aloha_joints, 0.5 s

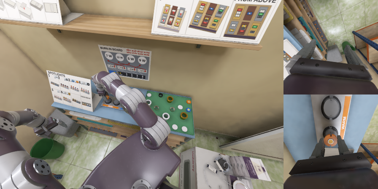R joints -2 61 19 47 0 54 -45, 600 -167 83, -1 0 -100, -73 68 0, 42. L joints 5 51 2 86 0 41 -5, 536 229 129, 0 0 -100, 0 100 0, 94. Torso joints 744. Base. Head -42 53. Camera 0 -50 812, 45 -41 -80, -67 -74 0
[0.084, 0.891, 0.031, 1.503, -0.002, 0.716, -0.083, 1.00, -0.041, 1.059, 0.323, 0.824, -0.003, 0.941, -0.777, 0.45, 0.744, 0.000, 0.000, 0.000, -0.738, 0.921]

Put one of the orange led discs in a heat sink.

[0.085, 0.892, 0.031, 1.502, -0.001, 0.716, -0.084, 1.00, -0.041, 1.095, 0.310, 0.813, -0.001, 0.929, -0.794, 0.38, 0.745, 0.000, 0.000, 0.000, -0.735, 0.920]
